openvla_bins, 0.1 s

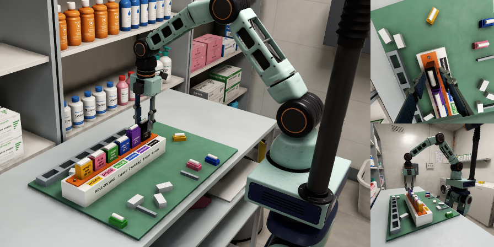R -148 -2 1591, -7 90 44, 85 28 -44, 41. Base. Camera 847, 6 -90 -44

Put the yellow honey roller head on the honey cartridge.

129 119 123 128 128 128 76 128 128 128
